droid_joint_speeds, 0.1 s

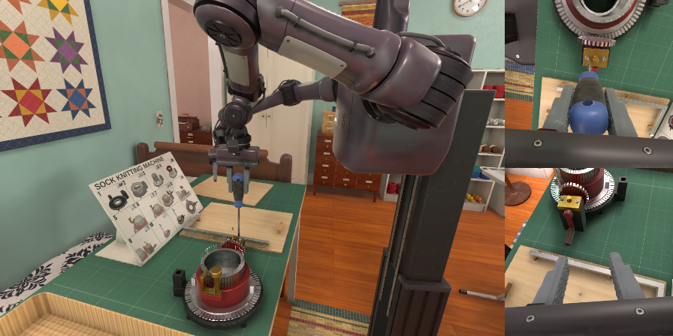R joints 81 59 -100 81 -57 46 19, 493 -218 224, -13 76 -64, 99 17 0, 44. L joints 114 11 -113 109 -66 16 93, 397 -6 276, 1 -1 -100, 100 -6 1, 33. Torso joints 907. Base. Camera 284 657 560, 11 -94 -32, -99 -11 0

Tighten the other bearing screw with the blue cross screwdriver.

[-0.01, 0.00, 0.00, 0.00, 0.01, 0.00, 0.00, 0.60, -0.25, 0.04, 0.23, -0.03, -0.28, -0.19, 2.03, 1.00, 0.005, 0.000, 0.000, 0.00]
